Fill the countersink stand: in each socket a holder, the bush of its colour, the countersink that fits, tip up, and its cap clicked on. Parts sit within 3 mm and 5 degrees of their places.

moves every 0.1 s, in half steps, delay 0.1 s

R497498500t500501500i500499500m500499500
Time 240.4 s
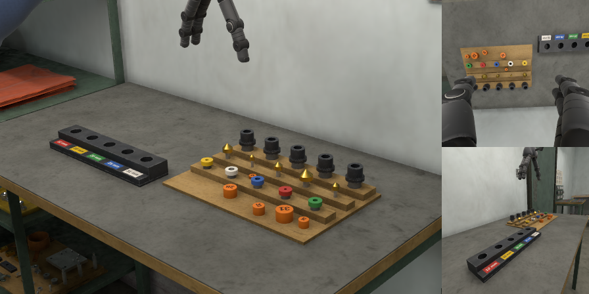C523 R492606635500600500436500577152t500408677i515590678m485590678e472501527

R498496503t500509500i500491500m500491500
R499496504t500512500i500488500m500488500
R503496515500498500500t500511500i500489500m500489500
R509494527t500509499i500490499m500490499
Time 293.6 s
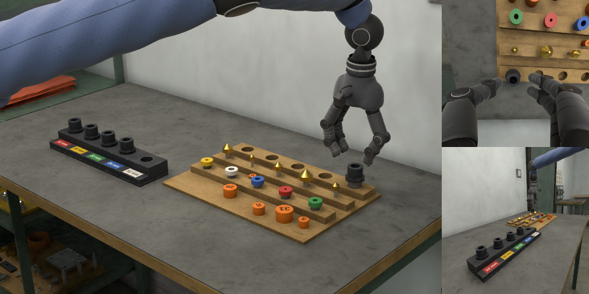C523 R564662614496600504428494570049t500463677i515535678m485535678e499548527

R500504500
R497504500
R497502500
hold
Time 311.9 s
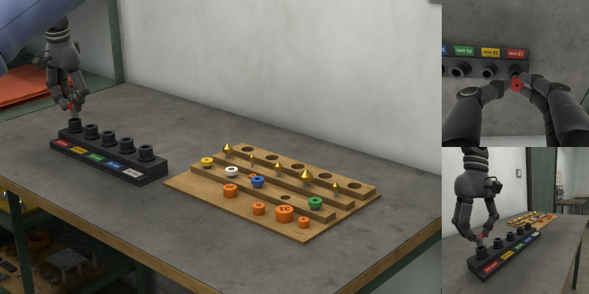C523 R396659700504599513428494569014t500481675i515516677m485519678e461534616

R497504500
R496510499t500525488i500482492m500475489
R496510499
R496508499
R494504498
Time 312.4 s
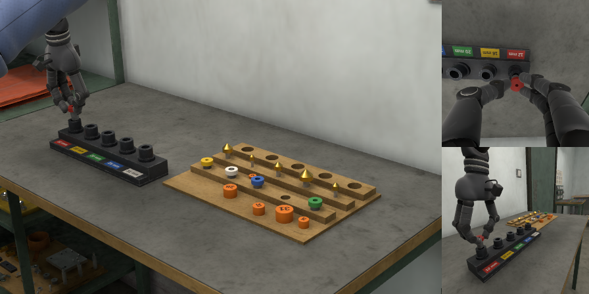C523 R395661700504599513428494569014t500481675i515516677m485519678e461536617

R494504495
R494504495
R494504495
R496508499498500503500
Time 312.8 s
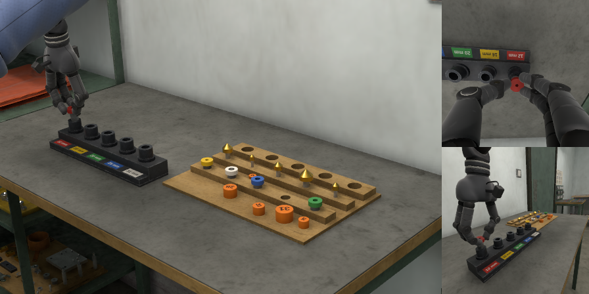C523 R395661699504599513428494569014t500481675i515516677m485519678e462536617

R499508502496500505500
R500504503
hold
hold
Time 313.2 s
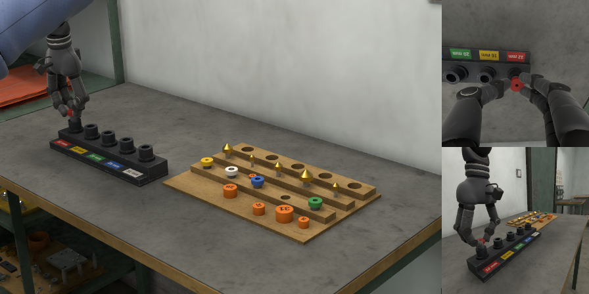C523 R395663699502599511428494569014t500481675i515516677m485519678e463538617

hold
R499500502495500504500
R502504504492500507500
R502512504495500506500
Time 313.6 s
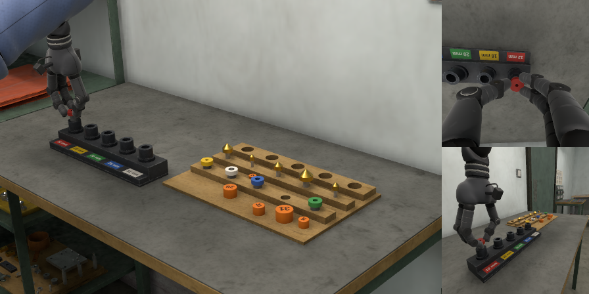C523 R395663699501599510428494569014t500481675i515516677m485519678e463538617

R500514503498500503500
R499512502499500502500
R497508500
R497504500
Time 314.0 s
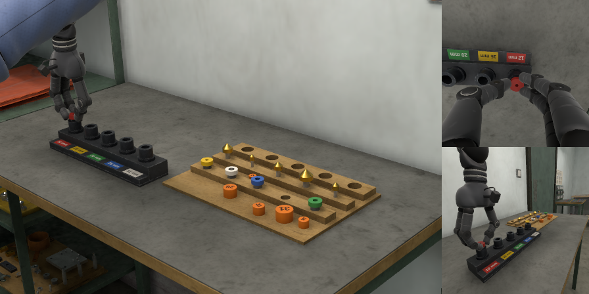C523 R396666700498600507428494569014t500481675i515516677m485519678e464542618

hold
hold
Rt500513495i500491497m500487495
Rt500499500i500499500m500499500
R497498500t500499500i500501500m500501500
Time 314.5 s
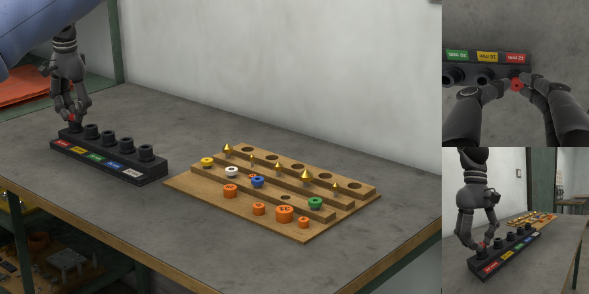C523 R395666700498600507428493569015t500480675i515516676m485519678e464542618

Rt500498500i500503500m500503500
R498494499t500498500i500504500m500504500
R498486499t500492500i500511501m500508500e497490498
R498474499t500488500i500516501m500512499e495482494
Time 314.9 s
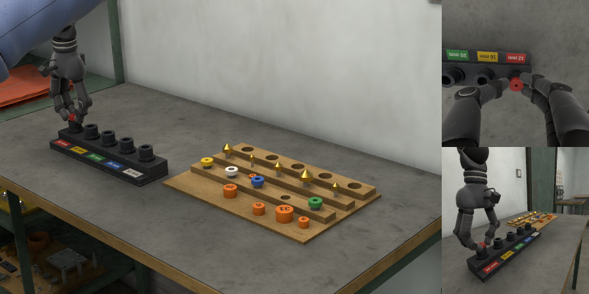C523 R395666700498600507428493569021t500477676i515519677m485523678e464542617

R498466499t500491501i500512501m500509500
R508472493m500505500
R520478487m500501500
R538490476
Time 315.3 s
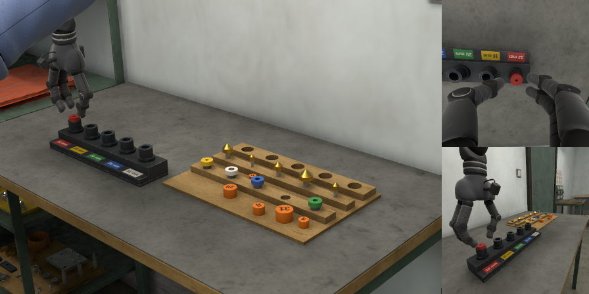C523 R396661699498600508428493569043t500466676i515532678m485533678e464538615

R555494464497500500500
R571498454e545498439
R580498448e549496427
R585498445e551500421
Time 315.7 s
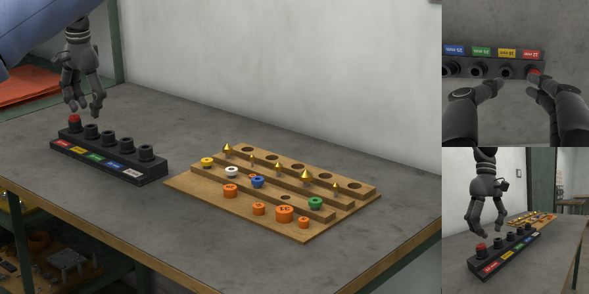C523 R408659692498600507428494569044t500466677i515532678m485533678e472537605

R587498443e549504419
R588498444e546504417
R590500443497500500500e542504416
R588498444e538506418
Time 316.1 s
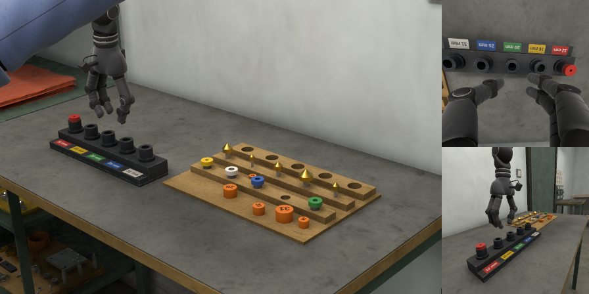C523 R427659680497600507428493569044t500466677i515532678m485533678e482537587

R588496444e535506418
R587496443e529504419
R590498443e528506418
R590498443497500500500e525510421
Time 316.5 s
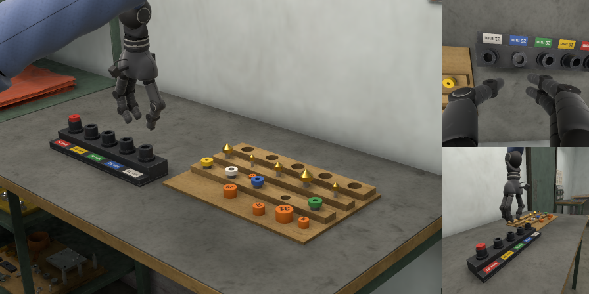C523 R446659668497600506428493569044t500466677i515532678m485533678e489537569

R590498443e521510423
R588498444e517510425
R586498445e515510428
R576496450498502499500e512508439
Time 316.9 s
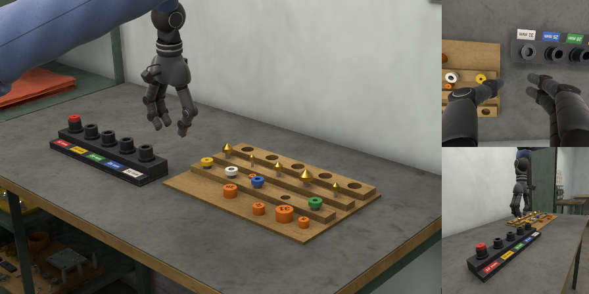C523 R466660655496600505428494569044t500466677i515532678m485533678e494539551

R570500455e509510449
R551508466
R535518477498500499500
R520528487
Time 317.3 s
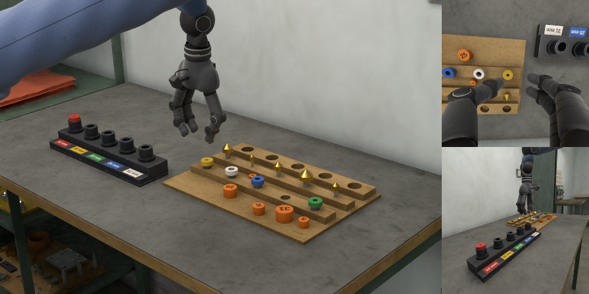C523 R480660646496600505428494570044t500466677i515532678m485533678e496541539

R508536493
R500536497
R497530500
R496520502
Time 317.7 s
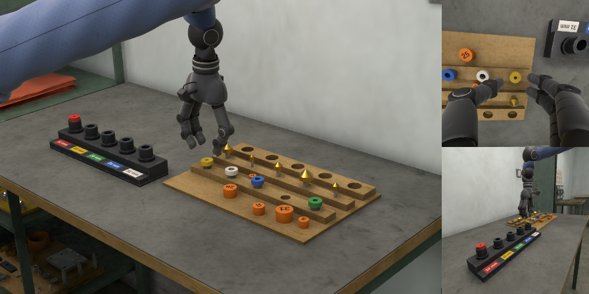C523 R484668644496600504428494570044t500466677i515532678m485533678e498545539

R497508500
Re499498502
hold
hold
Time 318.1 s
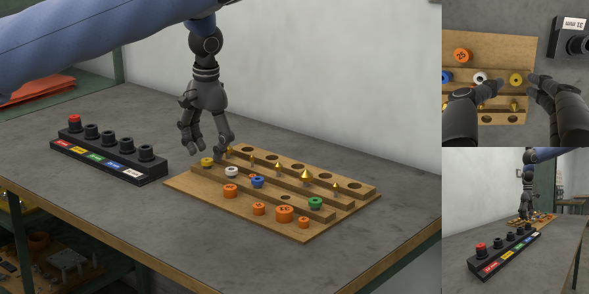C523 R484671644496600504428494570044t500466677i515532678m485533678e498546540

R497498500
hold
hold
R497502500t500505500i500496500m500496500
R497510500
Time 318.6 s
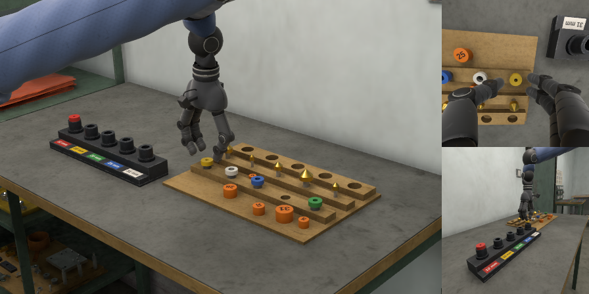C523 R484671644496600504428494570044t500466677i515532678m485533678e498546540

R498518499t500505500i500496500m500496500
R498520499t500505500i500496500m500496500
R497516500t500505500i500496500m500496500
R496510499t500505500i500496500m500496500
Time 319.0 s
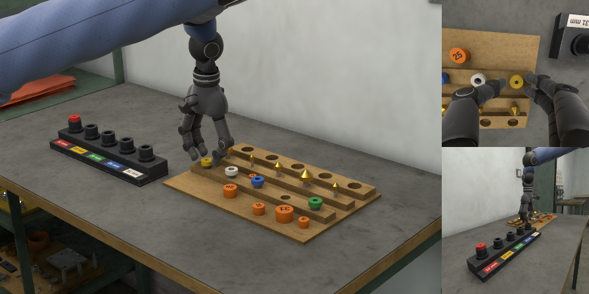C523 R484675644496600504428494570034t500472677i515528678m485528678e499548540

R497504500t500505500i500496500m500496500
R497502500t500505500i500496500m500496500
Rt500505500i500496500m500496500
Rt500501500i500496500m500496500
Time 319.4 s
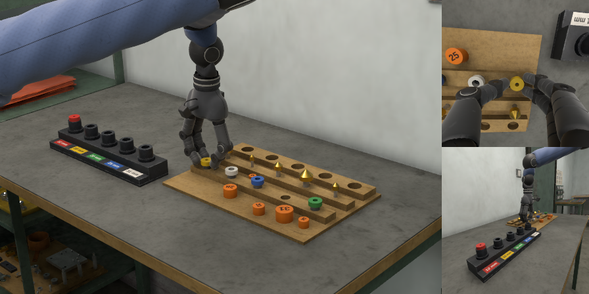C523 R484677644496600504428494570023t500478677i515523678m485524678e499550541

Ri500496500m500501500
Rt500507498i500497499m500496499
R497496500t500519493i500489496m500488496
R497492500t500527488i500482493m500480493
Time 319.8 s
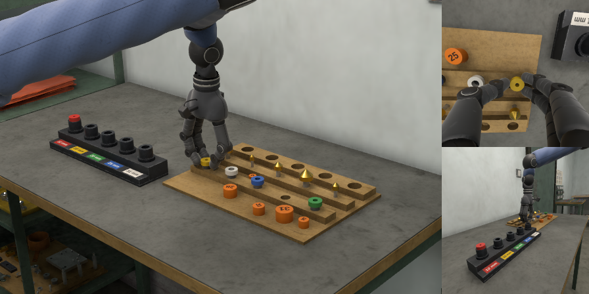C523 R484677644496600504428494570021t500479677i515521678m485523678e499550541

R496484502t500521490i500486494m500484494
R493466502t500522490i500484494m500481493
R489446504t500524488i500482493m500479492
R477430510t500526487i500480492m500477491e486462502
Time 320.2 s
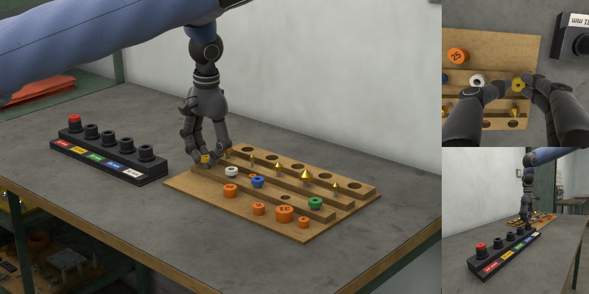C523 R484674644496600504428494570016t500482676i515519677m485522678e499548540

R463424519501500498500i500482492
R444430530
R429444539501500498500i500483493m500476490
R415466548502500497500e483478555
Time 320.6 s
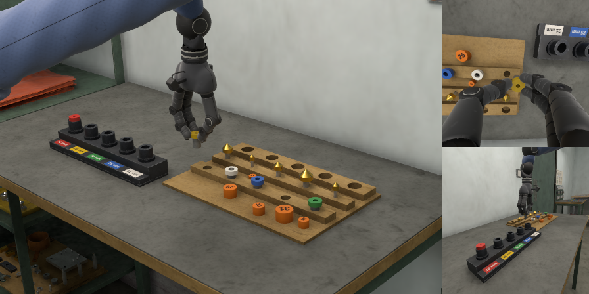C523 R477660648497600505428494570014t500483676i515517676m485522678e496540542

R406484554e484484566
R402492556502498497500e484490573
R403496554504500498500e483494571
R401498553504500498500e480496575
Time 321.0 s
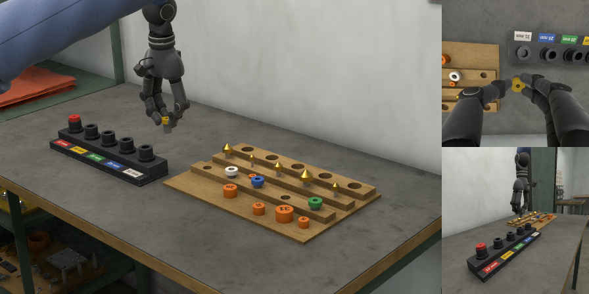C523 R458655659500600506428495569014t500483676i515517676m485522678e492535556

R400498552504500498500e476496580
R400496554504498498500e472498582
R400498554504500498500e469498582
R400498554504500498500e464496583
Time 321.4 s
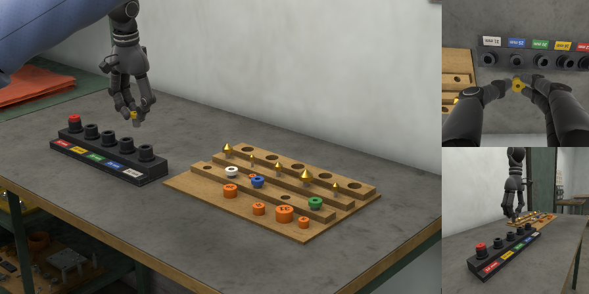C523 R438655670502600509428495569014t500483676i515517676m485522678e486533573

R404496552504500498500
R411496550504498498500
R420498542
R440500532503500500500
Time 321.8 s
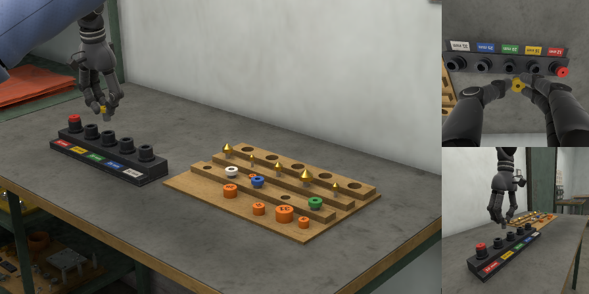C523 R418655682504599511428495569014t500483676i515517676m485522678e477532592

R455500523e476500537
R472504514501500498500i500485494m500475490
R486508505
R494512501
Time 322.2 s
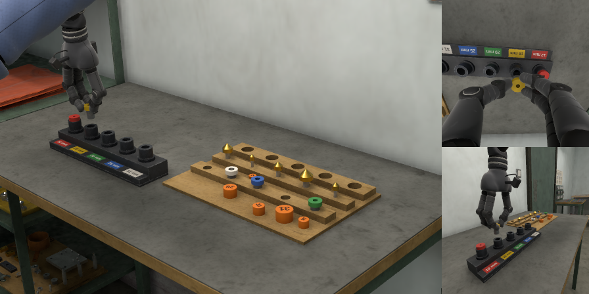C523 R409656687505599512428495569014t500483676i515517676m485522678e471531601

R497512500502500501500
R497508500
hold
hold
